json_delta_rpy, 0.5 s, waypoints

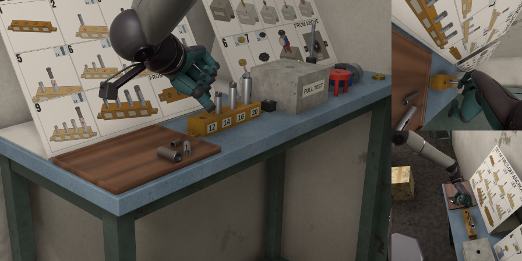R 517 -206 66, -52 -45 -72, 56 -82 11, 17, tips 17 25 106, 17 70 108, 6 43 74, -10 40 66, -22 39 60. Camera 87 649 364, 45 -82 -34, -88 -48 0

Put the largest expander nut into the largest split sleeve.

{"arm": {"position": {"x": 2.5, "y": 66.9, "z": -10.5}, "rotation": {"roll": 17.6, "pitch": -32.6, "yaw": -26.0}, "thumb": {"thumb_x": 0.0, "thumb_y": 0.1, "thumb_z": 0.0}, "index": {"index_x": -0.1, "index_y": -0.3, "index_z": 0.0}, "middle": {"middle_x": 0.5, "middle_y": 0.0, "middle_z": -0.2}, "ring": {"ring_x": 0.0, "ring_y": 0.0, "ring_z": -0.1}, "little": {"little_x": 0.2, "little_y": 0.0, "little_z": 0.1}}}
